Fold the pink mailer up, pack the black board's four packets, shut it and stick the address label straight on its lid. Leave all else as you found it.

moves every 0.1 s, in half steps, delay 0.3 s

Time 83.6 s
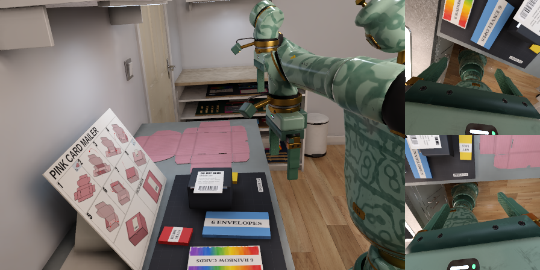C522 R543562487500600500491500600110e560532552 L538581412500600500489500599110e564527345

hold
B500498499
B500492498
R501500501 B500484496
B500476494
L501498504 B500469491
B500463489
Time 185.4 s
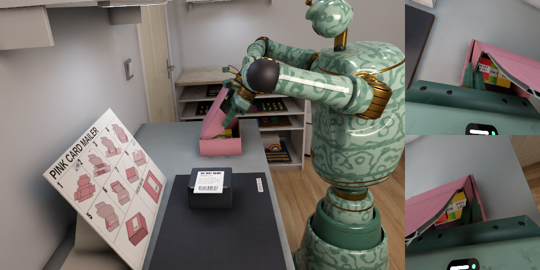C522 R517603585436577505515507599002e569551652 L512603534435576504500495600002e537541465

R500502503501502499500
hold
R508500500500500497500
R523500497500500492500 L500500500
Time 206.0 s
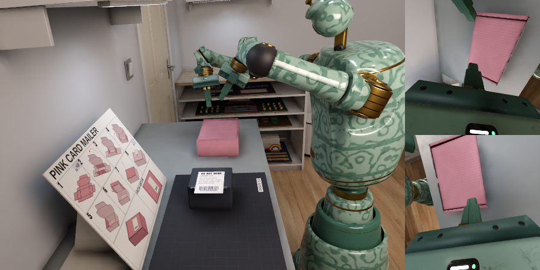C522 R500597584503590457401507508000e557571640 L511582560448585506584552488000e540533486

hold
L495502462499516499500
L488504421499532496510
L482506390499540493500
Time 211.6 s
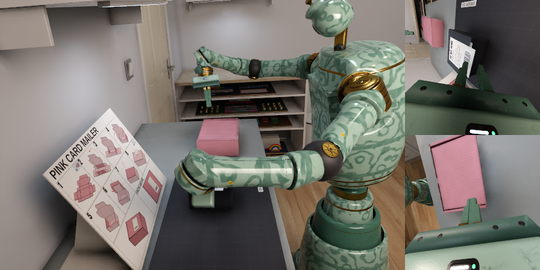C522 R500597584503590457401507509000e558572640 L497610434508565575493576435022e560583416

L500498506
hold
hold
hold
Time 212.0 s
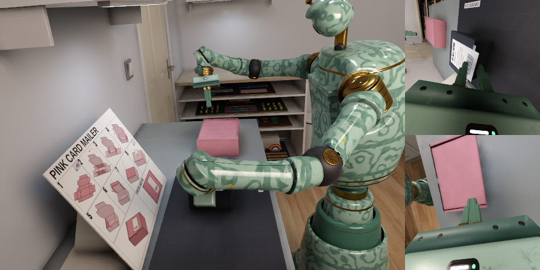C522 R500597584503590457401508509000e558572640 L497610437508565576493576436022e561585417

L501500504
L501500507
L503500506
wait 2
L500498500500500500478
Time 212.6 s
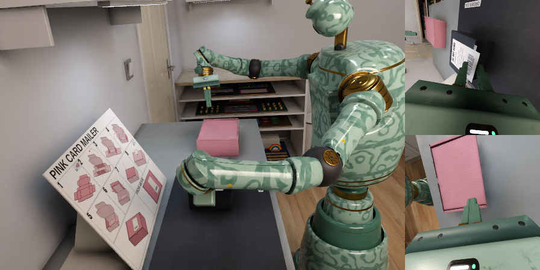C522 R500597584503590457401508509000e558572640 L497610438508565576493576436022e561586417

hold
hold
hold
hold
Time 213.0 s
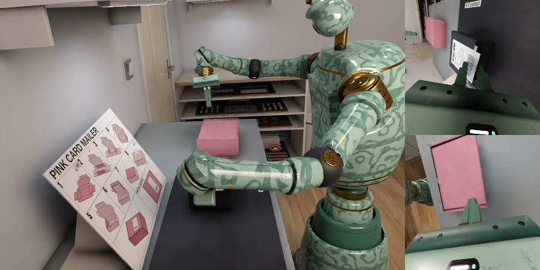C522 R500597584503590457401507509000e557571640 L497610438508565576493576436007e561585416

hold
hold
L503500500
L503488503490500502500
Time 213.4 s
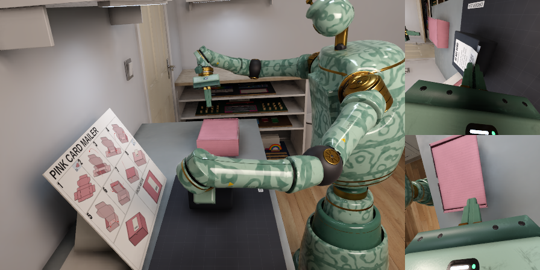C522 R500597584503590457401507509000e558572640 L497608438507563577493578437004e561585417

L503486503484500502500
L503480500479502502500
L503454503472502503500
L503430508465500505500e498446487
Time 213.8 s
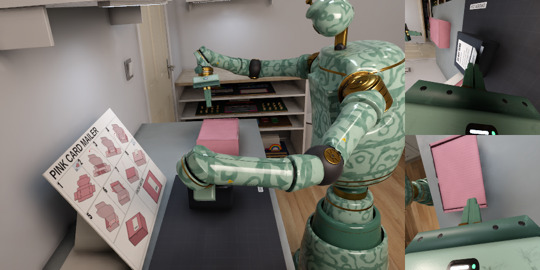C522 R500597584503590457401507509000e558572640 L497606439507565576493576435000e562584416

L504412513465500505500e494426489
L504402516468500505500e493412493
L503420511476500504500e497408494
L503446508484500504500e504428496
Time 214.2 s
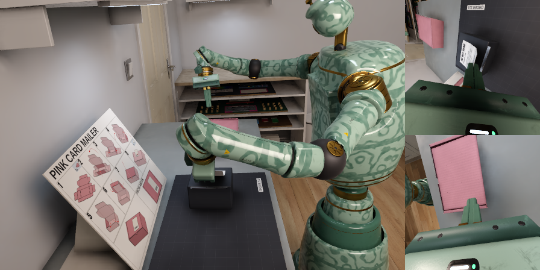C522 R500597584503590457401507508000e557572640 L498594440506580559492560420000e561573413

L503472503493498501500
hold
hold
hold
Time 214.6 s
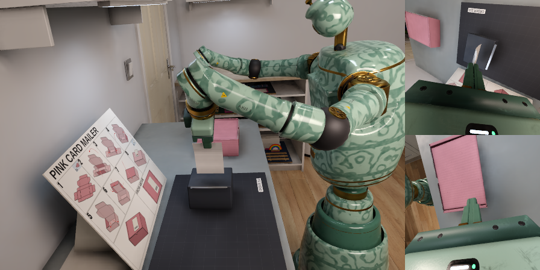C522 R500597584503590457401507508000e557572640 L498579443504589546491546412000e561558412

L501498501
hold
hold
L505500532501488501500
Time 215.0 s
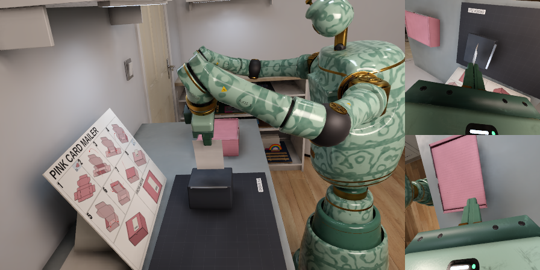C522 R500597584503590457401508508000e557572640 L498579443504589546491546412000e561558412

L511500566501474501500
L514498592503464500500
L514498612503456500500
L515500621503452500500
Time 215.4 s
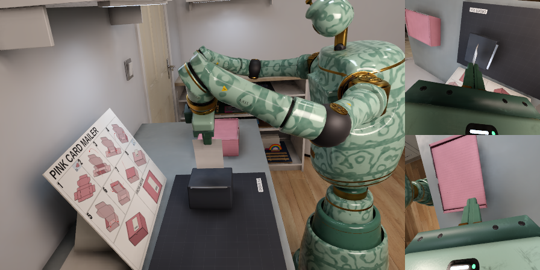C522 R500597584503590457401508509000e557572640 L498579448501589546497546411000e563560411

L517500623504450501500
L518500624506448500500
L517500623506448500500
L517502623504448501500
